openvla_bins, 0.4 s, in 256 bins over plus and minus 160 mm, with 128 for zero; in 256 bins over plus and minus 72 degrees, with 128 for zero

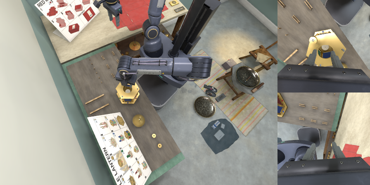R -150 -442 789, -5 34 94, -71 -68 20, 52. L -75 -50 798, -6 33 94, 96 27 -4, 44. Base. Camera 908, 5 -33 -94

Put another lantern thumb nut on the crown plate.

128 128 128 128 128 128 120 154 171 121 129 119 101 102 128 128 128
